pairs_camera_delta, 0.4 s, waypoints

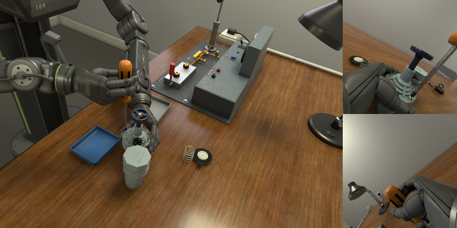R -92 -81 550, 79 -24 56, 58 57 -58, 22, tips 13 22 104, 20 57 105, 5 57 105, -8 34 53, -18 33 47. L -94 73 646, -43 77 -47, -90 -36 23, 71, tips 13 1 105, 17 -87 105, 3 -78 107, -11 -77 103, -23 -77 90. Camera 566, 12 -73 -67

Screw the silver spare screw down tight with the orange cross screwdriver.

R: position x=-2 y=+0 z=-2 rotation rx=+1.1 ry=-9.1 rz=-8.0 grip=+1 thumb thumb_x=+0 thumb_y=-1 thumb_z=+0 index index_x=+0 index_y=+0 index_z=+0 middle middle_x=+0 middle_y=+0 middle_z=+0 ring ring_x=+0 ring_y=+0 ring_z=+2 little little_x=+0 little_y=+0 little_z=+2 | L: position x=+0 y=+1 z=+1 rotation rx=+0.1 ry=-0.1 rz=+0.1 grip=-15 thumb thumb_x=-2 thumb_y=-20 thumb_z=+1 index index_x=-1 index_y=+9 index_z=+2 middle middle_x=+0 middle_y=+14 middle_z=-1 ring ring_x=+1 ring_y=+1 ring_z=+0 little little_x=+0 little_y=+0 little_z=+0
